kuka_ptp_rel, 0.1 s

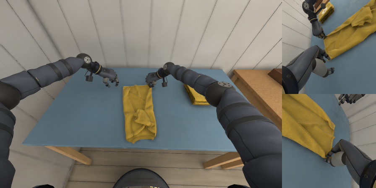R joints 76 15 -92 41 113 -47 -73, 712 -75 20, 25 -6 -97, 16 99 -2, 0, tips 15 37 125, 17 51 125, 6 45 63, -10 43 56, -22 42 51. L joints 84 41 -92 73 112 -54 -56, 634 187 101, 12 5 -99, -24 97 2, 17, tips 15 -24 124, 15 -70 126, 7 -43 75, -10 -40 66, -21 -39 59. Torso joints 668. Base. Head 0 48. Camera 129 0 578, 67 0 -74, 0 -100 0

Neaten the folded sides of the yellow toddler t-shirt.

R: PTP_REL {A1 0.01, A2 0.02, A3 -0.02, A4 0.06, A5 -0.02, A6 0.02, A7 0.04}
L: PTP_REL {A1 -0.23, A2 1.54, A3 0.30, A4 1.15, A5 0.34, A6 -0.27, A7 0.21}
L: GRIP(16.9)
